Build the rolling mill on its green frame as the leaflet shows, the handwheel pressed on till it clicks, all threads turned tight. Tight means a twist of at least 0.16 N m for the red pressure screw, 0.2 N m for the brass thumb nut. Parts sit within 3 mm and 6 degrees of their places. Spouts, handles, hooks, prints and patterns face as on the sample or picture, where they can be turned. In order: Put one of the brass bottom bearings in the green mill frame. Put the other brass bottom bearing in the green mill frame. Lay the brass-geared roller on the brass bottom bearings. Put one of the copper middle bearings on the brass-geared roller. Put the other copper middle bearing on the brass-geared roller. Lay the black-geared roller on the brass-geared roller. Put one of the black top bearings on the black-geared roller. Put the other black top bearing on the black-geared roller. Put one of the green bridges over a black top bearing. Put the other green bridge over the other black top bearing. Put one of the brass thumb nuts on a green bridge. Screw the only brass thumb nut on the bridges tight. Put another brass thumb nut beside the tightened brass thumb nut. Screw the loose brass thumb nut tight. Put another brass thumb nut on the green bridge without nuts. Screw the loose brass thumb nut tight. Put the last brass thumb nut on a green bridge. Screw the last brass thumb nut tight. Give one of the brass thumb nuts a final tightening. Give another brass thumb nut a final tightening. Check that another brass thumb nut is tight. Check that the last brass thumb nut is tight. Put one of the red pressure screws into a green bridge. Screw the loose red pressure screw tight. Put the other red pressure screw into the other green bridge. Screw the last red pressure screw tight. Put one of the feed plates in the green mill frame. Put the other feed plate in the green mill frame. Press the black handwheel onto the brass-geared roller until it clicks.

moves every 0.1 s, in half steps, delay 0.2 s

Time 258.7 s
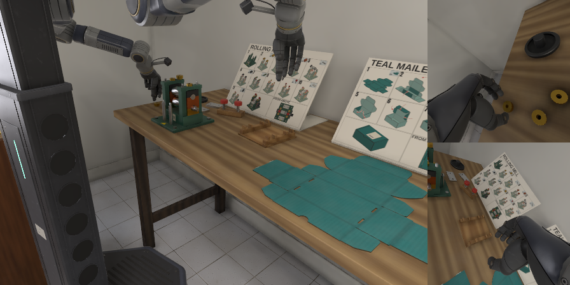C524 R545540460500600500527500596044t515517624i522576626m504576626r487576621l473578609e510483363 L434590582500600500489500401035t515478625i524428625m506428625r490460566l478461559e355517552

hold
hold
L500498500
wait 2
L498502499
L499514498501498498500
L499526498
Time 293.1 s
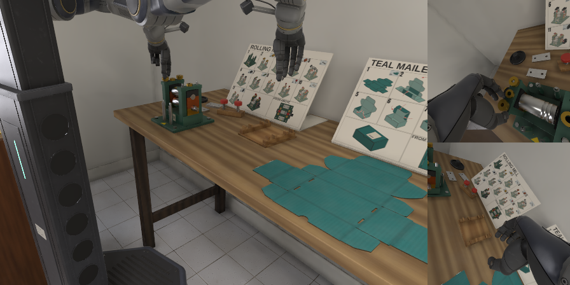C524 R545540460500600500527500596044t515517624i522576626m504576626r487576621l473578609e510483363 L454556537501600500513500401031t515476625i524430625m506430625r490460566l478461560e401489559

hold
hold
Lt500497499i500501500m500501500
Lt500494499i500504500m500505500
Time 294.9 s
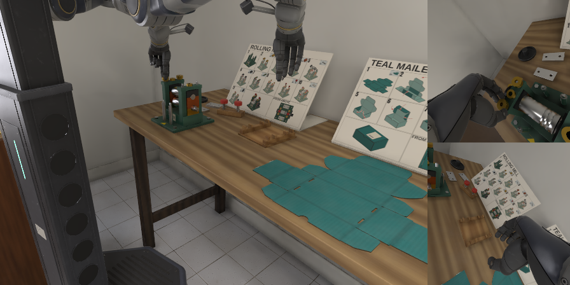C524 R545540460500600500527500596044t515517624i522576626m504576626r487576621l473578609e510483363 L453557537500600500516500401019t515470624i524436625m506436625r490460560l479461554e402484558

L496500501500584500500
L496500501499598498500t500490497i499503499l500499498
L498500501499602498500t500488496i499504499m500505498r499499499
L498500499500596500500t500486496m500506498l500499499
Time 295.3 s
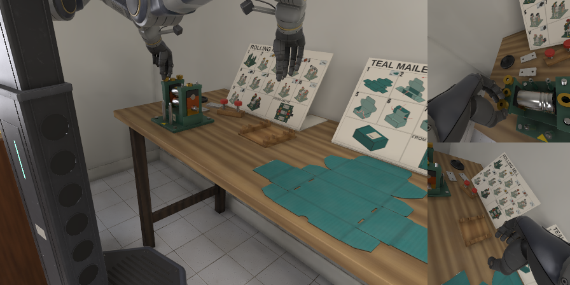C524 R545540460500600500527500596044t515517624i522576626m504576626r487576621l473578609e510483363 L453557537500600500461499408019t516471624i524437625m506437625r490459558l479461552e386478560

L498500499500584500500i499505499r500499499l500499499e390510487
L498500501499578498500r500499499e403526483
L498500501499570498500t500488496i499506498l500499500e426526482
L498500499499562498500r500499499l500499500e449516484
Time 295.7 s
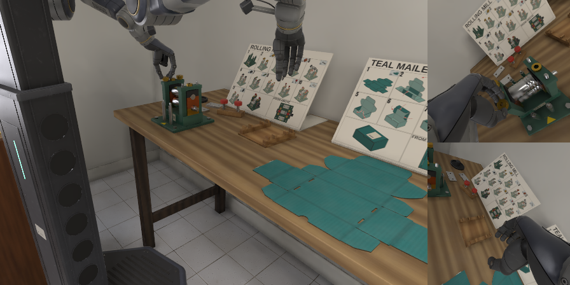C524 R545540460500600500527500596044t515517624i522576626m504576626r487576621l473578609e510482363 L453557537499600500412499452018t516469624i524436625m506437625r490458556l478459551e363479557

L499500498499558498500e467510489
L499500498500558500500e482512495
L500500500500558500500
L500502500500560500500e488550503
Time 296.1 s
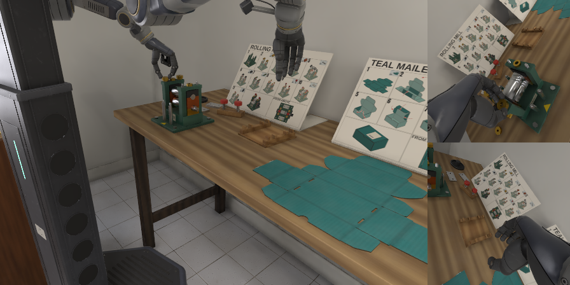C524 R545540460500600500527500596044t515517624i522576626m504576626r487576621l473578609e510483363 L453557537500600500401499489017t516469624i524436625m506437625r490457556l478458551e356481555

L498500499499562498500
L498500499499570498500
L499502498500582500500t498490497i499504499
L497504497501592502500t499498500i500501500m500501499r500500501l501500501e556546521
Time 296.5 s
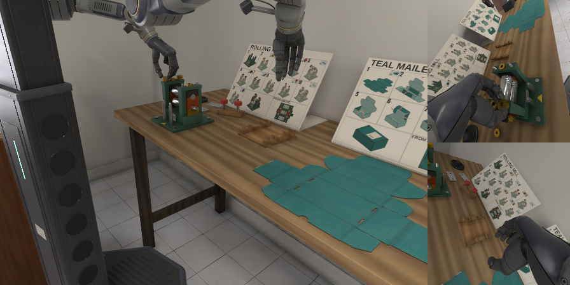C524 R545540460500600500527500596044t515517624i522576626m504576626r487576621l473578609e510483363 L453557538500600500409500541013t517466623i523437625m506438625r490457556l478458551e354494555

L497506497500600500500t499499500m500501499r500501502l501501502
L497506497500604500500i500499500r500501502e594522522
L497506497501604502500t500498500i500501500m500503500r500501502l500501502e599504519
L497506497501606502500t500497500
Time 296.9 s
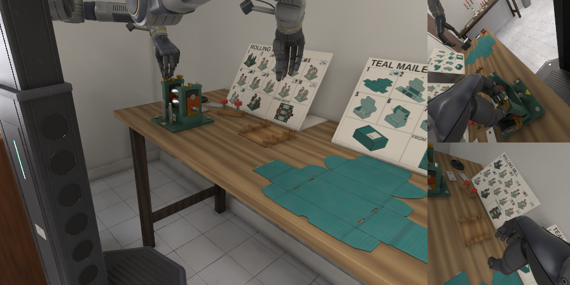C524 R545540460500600500527500596044t515517624i522576626m504576626r487576621l473578609e510483363 L453556537501600499458501591011t516465622i523438625m506438624r490458558l479459552e370502560

L496506499501606502500t500496499i500502499m500503499e604492505
L496506499502596501500t499494498i500502499m500504498r500499499l500500499
L496506499502580501500t499493498i499503499e574488495
L496504499501554502500t500492498m499505498l500499499e553482495
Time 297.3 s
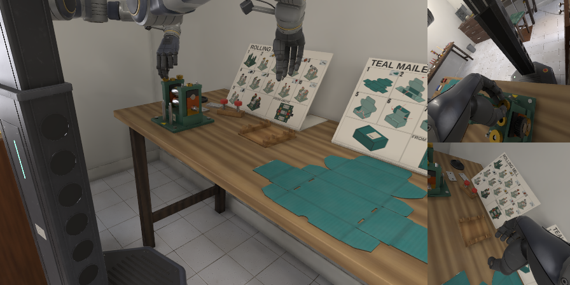C524 R545540460500600500527500596044t515517624i522576626m504576626r487576621l473578609e510483363 L454557537501600500532500595011t517464623i523439624m506438625r490458559l478459553e390500561

L496504499501524502500r499499498l501499499
hold
Ll500500499
hold
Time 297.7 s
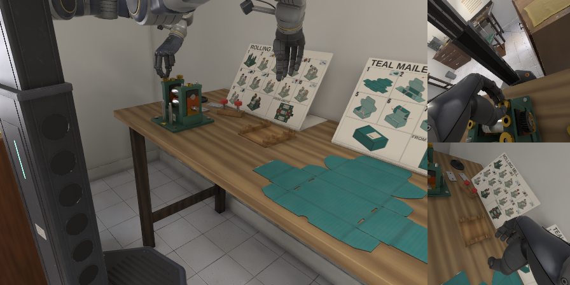C524 R545540460500600500527500596044t515517624i522576626m504576626r487576621l473578609e510482363 L454556537500600499554501584010t517464623i523440624m506439625r490457557l478459552e396497560

L496506499502502501500
Le504520499
Le501538498
L496504499501498502500t499493498e497538497
L496500499500494500500t499499499i501498500m501500499r500502502l501500501
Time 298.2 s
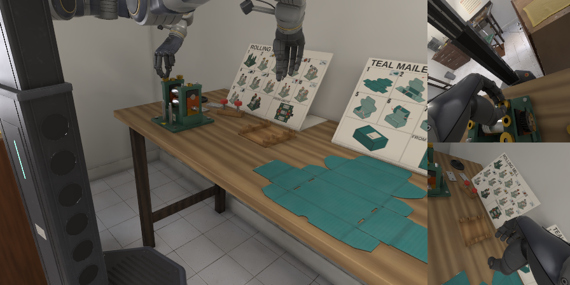C524 R545540460500600500527500596044t515517624i522576626m504576626r487576621l473578609e510483363 L454556537500600500554500584010t517464623i523440624m505439624r489457556l478459551e397499560

L496498499502488499500t498508501i501493501m501494500r501504505l501501503
L496496499502476501500t498512502i501491502m501491501r500502508l501502505
L496494499501456502500t498513502i500493501
L496496499500426500500t499507501e434512503
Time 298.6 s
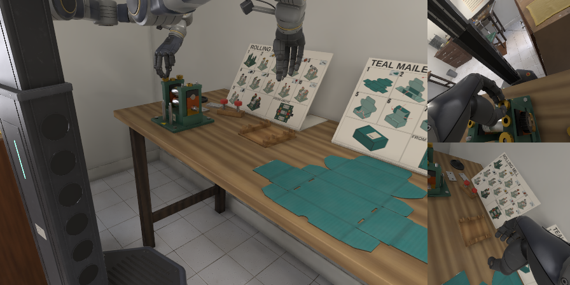C524 R545540460500600500527500596044t515517624i522576626m504576626r487576621l473578609e510483363 L453556537501600500548500588017t516468623i524436624m506436624r490460560l478460553e394504560

L496500501500404500500t500502500r500500502l500500502
L496500501500396500500e400516492
L498498499500394500500l500500502
L498498499500394500500e400504480
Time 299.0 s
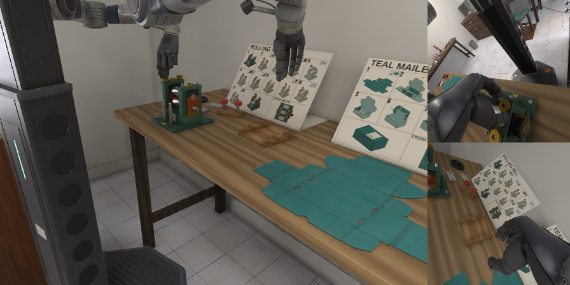C524 R545540460500600500527500596044t515517624i522576626m504576626r487576621l473578609e510483363 L453556537500600500491500600031t515477625i523431625m507430625r490460565l478461557e376507560

L498500499502396499500
L498500499500398500500l501500501e420482476
L498498499499404498500
L498498499499414498500e456458486
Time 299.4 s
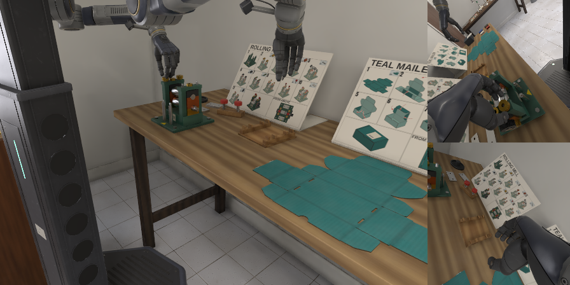C524 R545540460500600500527500596044t515517624i522576626m504576626r487576621l473578609e510483363 L453556537499600500429499570031t515477624i523431625m507430625r490460566l478461559e361507557

L499500498500422500500e477470494
L499500498500426500500
L499500498500428500500
L500498500500426500500
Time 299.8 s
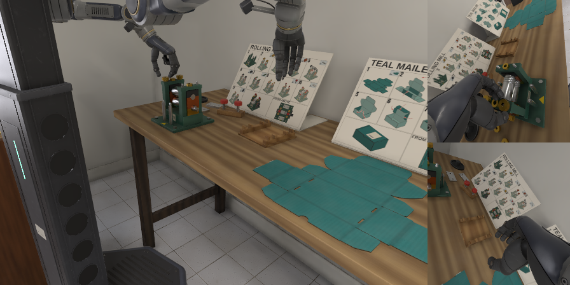C524 R545540460500600500527500596044t515517624i522576626m504576626r487576621l473578609e510483363 L453556537499600500400499505031t515477624i523431625m507430625r490460566l479461559e351500554

L500498500500422500500
L500498500502412499500
L500498500502404499500
L500498500500398500500e628534523
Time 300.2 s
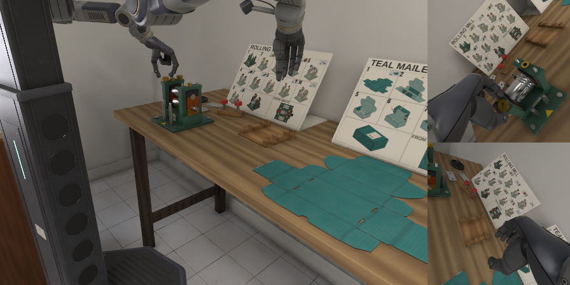C524 R545540460500600500527500596044t515517624i522576626m504576626r487576621l473578609e510483363 L453556537499600499410499457031t515477624i523431625m507430625r490460566l479461559e356502556

L498500501500394500500e639506517
L498502499501392502500e643464510
L498502499501400502500e623440501
L498504501501424502500e586452493
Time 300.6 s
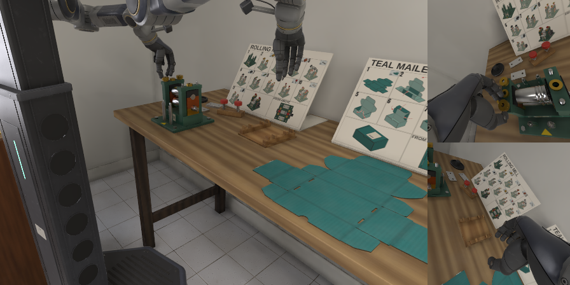C524 R545540460500600500527500596044t515517624i522576626m504576626r487576621l473578609e510483363 L453556537501600499473499404031t515477624i523431625m507430625r490460566l479461559e388505561

L498508501501452502500e548474494
L496506499501478502500e525490495
hold
hold
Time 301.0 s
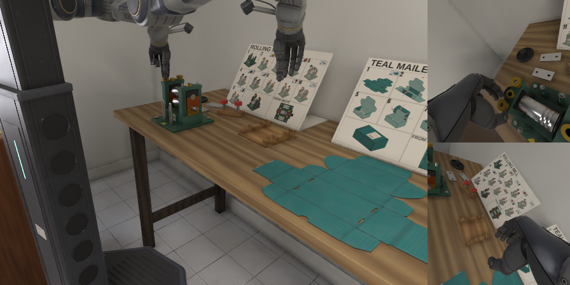C524 R545540460500600500527500596044t515517624i522576626m504576626r487576621l473578609e510482363 L454557537501600500522500402031t515477624i523431625m507430625r490460566l479461559e401498559

hold
Lt500494500i500504500m500505500
hold
Lt500495500i500504500m500505500
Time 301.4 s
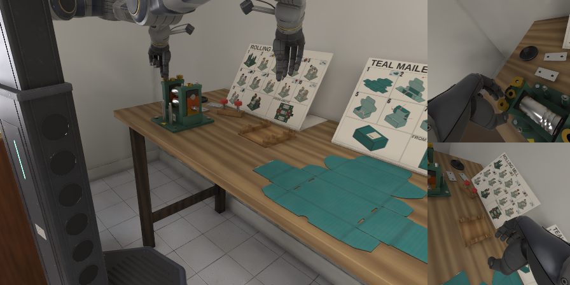C524 R545540460500600500527500596044t515517624i522576626m504576626r487576621l473578609e510483363 L453557537500600500523500403029t515475625i523431625m507431625r490460566l479461559e401498559

Lt500495500i500504500m500505500
Lt500501500i500504500m500503500
Lt500497499i500501500m500502499
Lt501491497i500502499m499504498r500500499l500500499
Lt502486496i499504498m499506497r500500497l500500497
Lt502486496i499506498m499507497
L498500501500504500500r500500497l501500497e500488500
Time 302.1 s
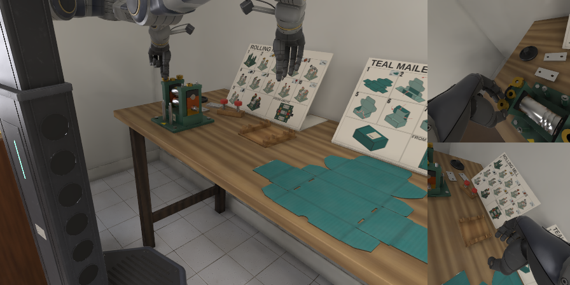C524 R545540460500600500527500596044t515517624i522576626m504576626r487576621l473578609e510483363 L453557537500600500522500403019t515470624i524436625m506436625r490460565l479461559e401498559

L498500501499510498500t501487496r500500497e492482502
L498500501499522498500l501499498
L498500501500538500500r500500497l500500498
L498502501500566500500e442464509
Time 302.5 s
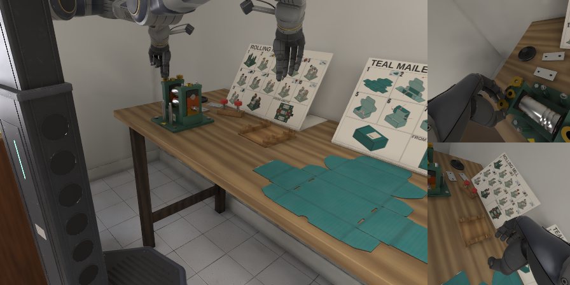C524 R545540460500600500527500596044t515517624i522576626m504576626r487576621l473578609e510483363 L453557537500600500517500401017t515469624i523436625m506437625r490460561l479461555e399496560

L498502501500592500500r500499497l500500498
L496500501500602500500e383460499
L498500501499602498500e373462488
L498500501499602498500t500487497r500499499l500499499
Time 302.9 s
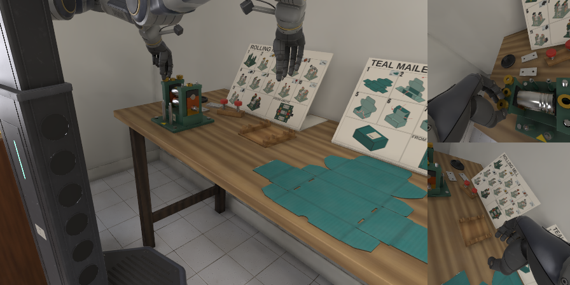C524 R545540460500600500527500596044t515517624i522576626m504576626r487576621l473578609e510483363 L453557537499600500462499407017t515469624i523437625m505437625r490460558l479460553e381488561

L498502499499598498500e397460470
L498502499499582498500e427476474
L498500501499568498500t499487496m501506498r500499499l500499499e444504481
L500500500498562499500e461518489
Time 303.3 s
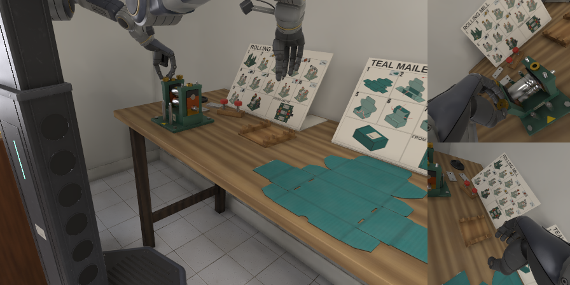C524 R545540460500600500527500596044t515517624i522576626m504576626r487576621l473578609e510483363 L453557537499600500410499457017t516469624i524436625m505437625r490459557l478459552e360480556

L500502500498558499500
L500502500499556498500r499499499
L500502500500556500500e495526504
L500502500500560500500
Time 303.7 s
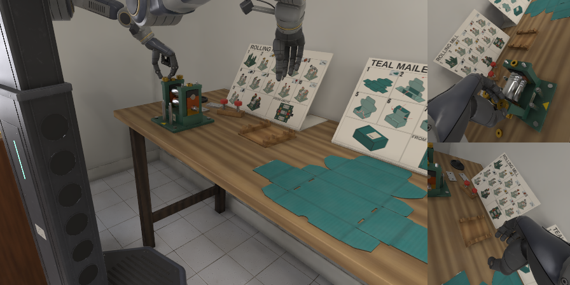C524 R545540460500600500527500596044t515517624i522576626m504576626r487576621l473578609e510483363 L453557537500600500400500501017t515469624i524436625m506437625r490458556l478458551e355482554

Re499500498 L499500498498572501500e512570511
L499500498498584501500
L499502498498592501500e556560521
L499502498498600501500e576536523
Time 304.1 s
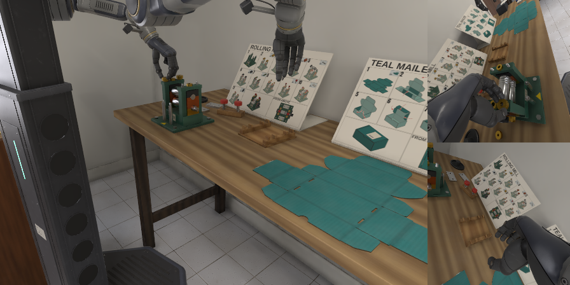C524 R545540460500600500527500596044t515517624i522576626m504576626r487576621l473578609e510483363 L453557538500600501413499549017t515469624i524436625m507437625r490457556l478458551e357494557

L499502496498604501500
L499500496498604501500e603514517
L499500496498606501500e610500511
L499500496499606502500
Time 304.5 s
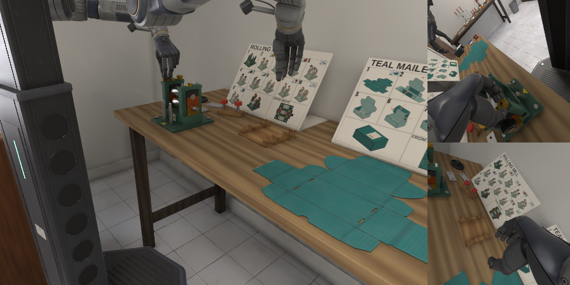C524 R545540460500600500527500596044t515517624i522576626m504576626r487576621l473578609e510482363 L453557538501600501469500595017t515469624i524436625m507437625r490457556l478458551e375500561

L497500497501594502500e591492498
L497500497501576502500
L497500497501550502500e546492495
L497500497499522502500
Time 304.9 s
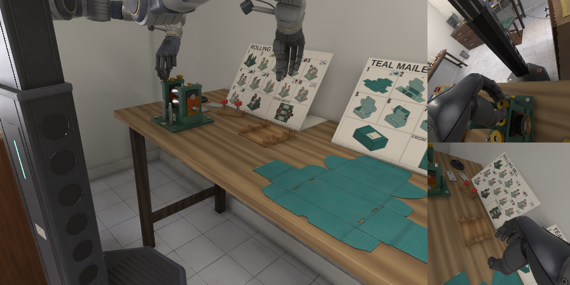C524 R545540460500600500527500596044t515517624i522576626m504576626r487576621l473578609e510482363 L453557538501600500541499591017t515469624i524436625m507437625r490457556l478458551e394498561

hold
hold
L497500497500500500500
hold
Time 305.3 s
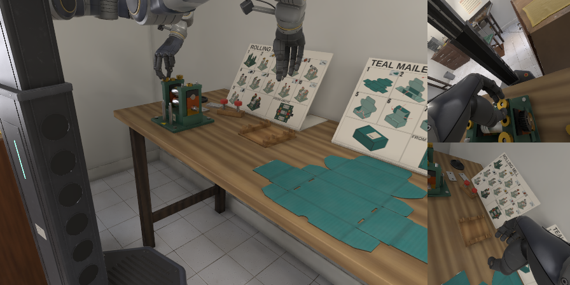C524 R545540460500600500527500596044t515517624i522576626m504576626r487576621l473578609e510482363 L454557537500600500554500584017t515469624i524436625m507437625r490457556l478458551e397498560

Le498524499
Le501538498
L498500499500498500500t499493498i499503499m500503499e497536497
L497496497500494500500t500499500i500499500m499500500e498518499
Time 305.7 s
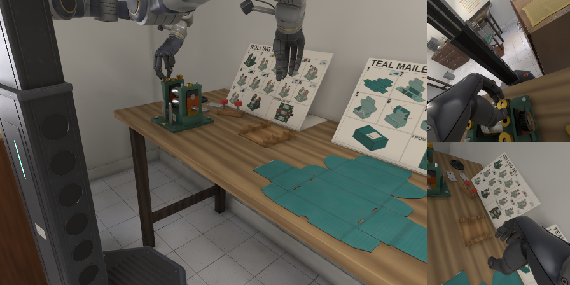C524 R545540460500600500527500596044t515517624i522576626m504576626r487576621l473578609e510483363 L454557537500600500555500584017t515469624i524437625m507437625r490457556l478458551e396502560

L497494497500486500500t500501500i500498500m500498500e490504501
L498492499500474500500t500503500i500496500m500497500
L498494499500454500500t500504500i500496500m501495500
L496498499500424500500t500505500i500497500m500495500r500501502l500501502e434512503
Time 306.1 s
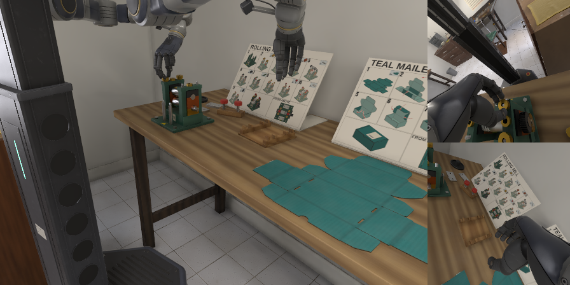C524 R545540460500600500527500596044t515517624i522576626m504576626r487576621l473578609e510482363 L454556537500600500545500589020t515470624i523435625m506435625r490457556l478458551e394504560

L496500499500402500500t500504500r500501504l500501503
L496498501500396500500i500498500r501503505l501502506e400516492
L496498499499396498500i500499501m500499500r500501506l501501504
L498498499499396498500i500499501l500500503e402504479
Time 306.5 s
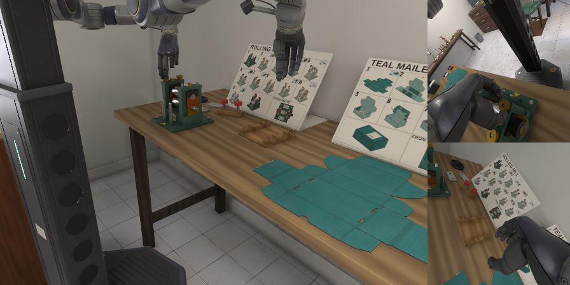C524 R545540460500600500527500596044t515517624i522576626m504576626r487576621l473578609e510483363 L453556537500600501489499599028t515475624i523432625m506431625r490459559l478459553e382507561

L499498498499396498500t500501500r500499503l500500502
L498500499500398500500r500500502e420482476
L498500499500404500500r500500502l501500501
L499498498499416498500l501500501
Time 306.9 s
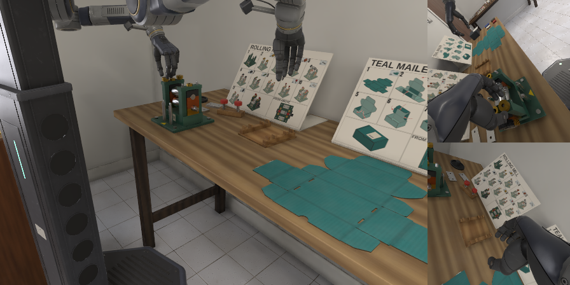C524 R545540460500600500527500596044t515517624i522576626m504576626r487576621l473578609e510482363 L453556537500600500422500563030t515476624i523430626m506430625r490459564l478460558e360508557

L500498500499426498500r500500501e480448496
L498500499498430501500l500501501
L498500499498430501500
L499500498500430500500
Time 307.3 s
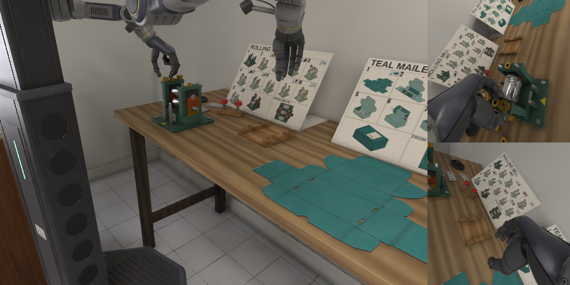C524 R545540460500600500527500596044t515517624i522576626m504576626r487576621l473578609e510482363 L453556537500600500400500500031t514476624i523430626m506430625r490460566l479461559e351497554

L499498498500426500500
L500498500502416499500e564530525
L501498502502406499500e596528530
L501498502500398500500
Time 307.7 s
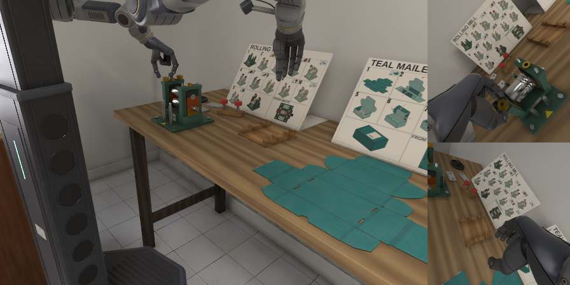C524 R545540460500600500527500596044t515517624i522576626m504576626r487576621l473578609e510482363 L453556537500600500416499446031t514476624i523430626m506430625r490460566l478461560e359501557

L500500500500394500500e637522520
L498500499501394502500e643478510
L498500499501402504500e626446502
L498506499501426504500e592450494
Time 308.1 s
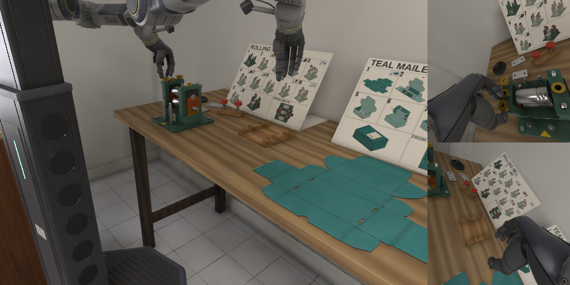C524 R545540460500600500527500596044t515517624i522576626m504576626r487576621l473578609e510482363 L453556537501600499478499402031t514476624i523430626m506430625r490460566l478461560e387503561

L498510499501452502500e554476492
L496506499500478500500e524488495
L496502501500494500500
hold
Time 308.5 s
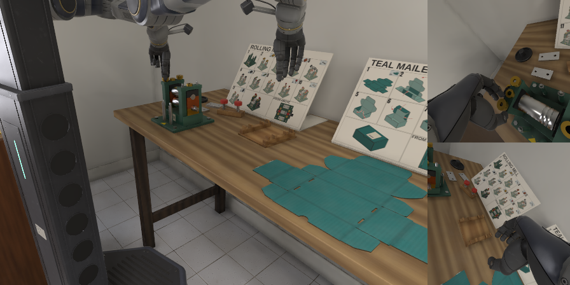C524 R545540460500600500527500596044t515517624i522576626m504576626r487576621l473578609e510482363 L454557537500600500517500401031t514476624i523430626m506430625r490460566l478461560e400496560

hold
Lt501496500i500506500m500505500
hold
Li500506499m500505500
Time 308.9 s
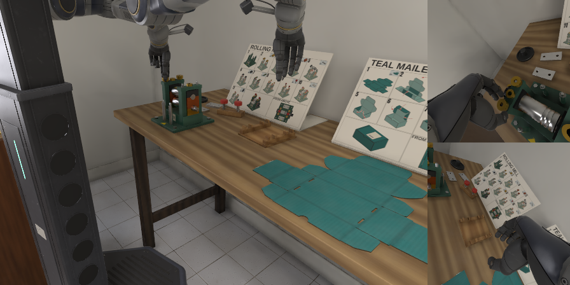C524 R545540460500600500527500596044t515517624i522576626m504576626r487576621l473578609e510482363 L453558537500600500517500401030t514476624i523431626m506430625r490460566l478461560e400496560

Lt500497501i500506500m500505500
Li500501500m500501500
Lt500499499i500501499m500501499
Lt501493497i499504498m500503498r500500499l501500499
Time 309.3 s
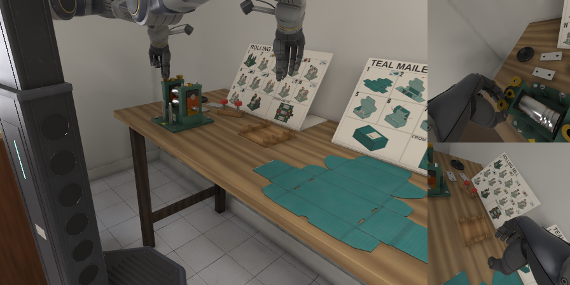C524 R545540460500600500527500596044t515517624i522576626m504576626r487576621l473578609e510482363 L453558537500600500517500401021t515472625i524436626m507435626r490460566l478461560e400496560

Lt501488497i499507498m499506498r500500497l501500497
Lt501488497i499508498m499507498
L496498499500504500500t501488497r500500497l501500497e498490501
L496500499500510500500t501488497i499508498m500508498r500500497l501499497e492484502
L496500499500522500500e484480503
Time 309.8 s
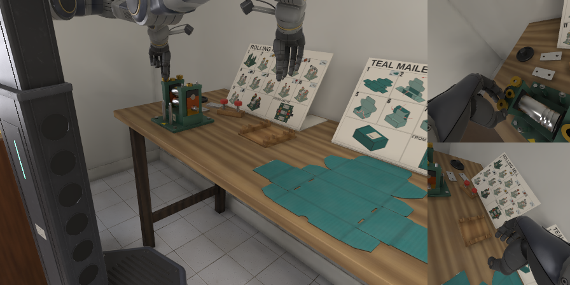C524 R545540460500600500527500596044t515517624i522576626m504576626r487576621l473578609e510482363 L454558537500600500517500401018t515470624i524437625m506436625r490460563l479461557e400495560

L496500499500538500500r500500497l500500498
L498500499500566500500t500487496l500500498e440472507
L498500501499590498500t499487496m500506497r500499497l500500498e407462503
L498500499499600498500
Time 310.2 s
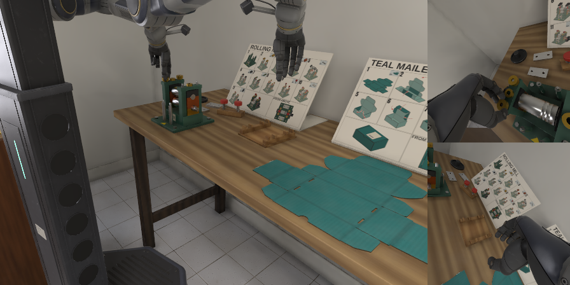C524 R545540460500600500527500596044t515517624i522576626m504576626r487576621l473578609e510483363 L453558537500600500493500400018t517471624i524438625m506437625r490460560l479460554e392490561

L498500499500600500500e379464486
L498500499500594500500i498507498r500499499l500499499
L498500499499586498500
L498500499499574498500e429484477
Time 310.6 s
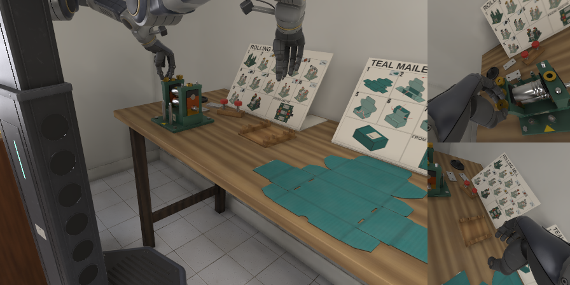C524 R545540460500600500527500596044t515517624i522576626m504576626r487576621l473578609e510483363 L453558537499600500428499431017t516470624i524438625m506437625r490459557l479460552e368482559

L498500499499564498500t499488497r499499499l500499499e449502484
L498500499498558499500e467510489
L498500501498554501500e475514495
L498500501500554500500e485532498
